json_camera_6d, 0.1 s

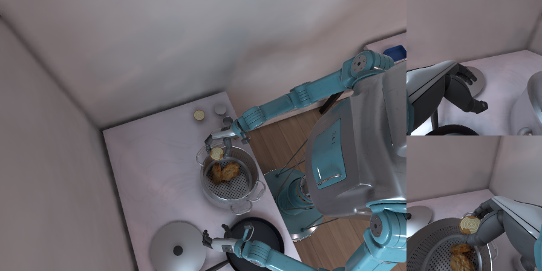R 56 71 1201, -13 82 56, -92 -31 23, 47, tips 15 16 125, 21 78 125, 4 78 126. L 47 377 1194, -22 -25 94, 93 -33 13, 59, tips 15 -10 124, 21 -84 125, 4 -84 125. Base. Camera 1380, 0 -36 -93
{"right": {"position": [0.056, 0.071, 1.201], "rotation": [-0.360, 0.489, -0.795, -0.924, -0.307, 0.230], "gripper": 0.047, "thumb": [0.015, 0.016, 0.125], "index": [0.021, 0.078, 0.125], "middle": [0.004, 0.078, 0.126]}, "left": {"position": [0.047, 0.377, 1.194], "rotation": [-0.279, -0.909, -0.310, 0.935, -0.331, 0.129], "gripper": 0.059, "thumb": [0.015, -0.010, 0.124], "index": [0.021, -0.084, 0.125], "middle": [0.004, -0.084, 0.125]}, "base": [0.000, 0.000, 0.000]}

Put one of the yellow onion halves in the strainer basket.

{"right": {"position": [0.061, 0.121, 1.182], "rotation": [-0.396, 0.510, -0.764, -0.916, -0.275, 0.292], "gripper": 0.032, "thumb": [0.016, 0.025, 0.123], "index": [0.020, 0.072, 0.124], "middle": [0.004, 0.075, 0.125]}, "left": {"position": [0.047, 0.376, 1.194], "rotation": [-0.278, -0.909, -0.311, 0.935, -0.330, 0.129], "gripper": 0.059, "thumb": [0.015, -0.010, 0.124], "index": [0.021, -0.084, 0.125], "middle": [0.004, -0.083, 0.125]}, "base": [0.000, 0.000, 0.000]}
